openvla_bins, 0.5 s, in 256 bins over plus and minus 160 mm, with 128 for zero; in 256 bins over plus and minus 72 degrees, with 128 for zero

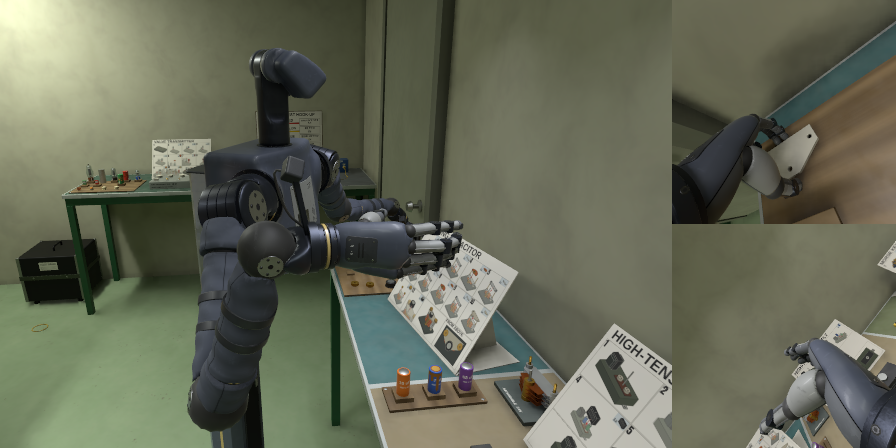R 115 -3 645, 60 -22 77, 80 20 -57, 96, tips 15 -12 123, 21 106 124, 4 106 125, -13 107 122, -28 104 102. L 324 115 1850, 0 95 31, -99 6 -16, 63, tips 15 -7 124, 24 -85 125, 6 -85 125, -10 -40 66, -21 -39 60. Base. Camera 711, 0 -95 -32

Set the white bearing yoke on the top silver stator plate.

128 128 128 128 128 128 255 128 128 128 128 128 128 128 128 128 128 128 128 128 128 128 128 128 128 128 128 128 104 128 122 128 128 133 128 128 133 128 128 128 128 128 128 128 128 128 128
